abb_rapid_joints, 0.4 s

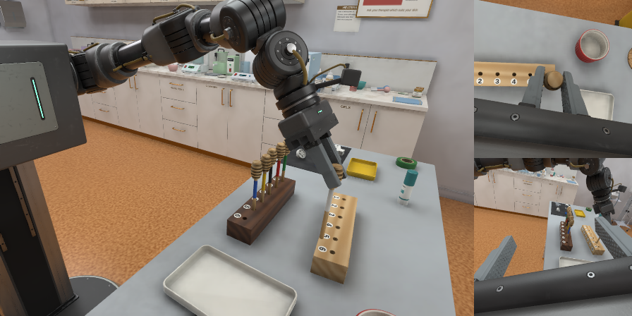R joints 71 47 -31 101 -59 39 -126, 524 -173 1198, 1 99 -12, 92 4 40, 110. L joints 109 8 -110 41 -62 7 -57, 816 185 1055, 59 -4 -81, -8 -100 -1, 24. Torso joints 654. Camera 876 -243 1265, -46 79 -42, 86 52 3
T_ROB_R: MoveAbsJ [71.0,47.4,-31.1,100.9,-58.8,39.3,-125.6], vmax, fine, tool0;
T_ROB_R: g_MoveTo 110.0;
T_ROB_L: MoveAbsJ [109.4,7.8,-109.8,40.8,-61.7,7.1,-56.7], vmax, fine, tool0;
T_ROB_L: g_MoveTo 23.8;
Set_torso [653.5];

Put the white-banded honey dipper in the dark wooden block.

T_ROB_L: MoveAbsJ [113.0,22.5,-100.2,80.0,-71.6,-8.0,-35.1], vmax, fine, tool0;
T_ROB_L: g_MoveTo 0.0;
